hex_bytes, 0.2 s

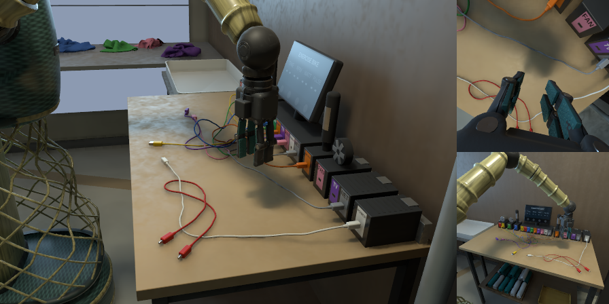R 68 395 835, 2 100 0, 63 -1 -77, 43. Base. Camera 523, 1 43 90, 100 -2 0

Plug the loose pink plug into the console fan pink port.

79B54C7B48027E85D0958800800800
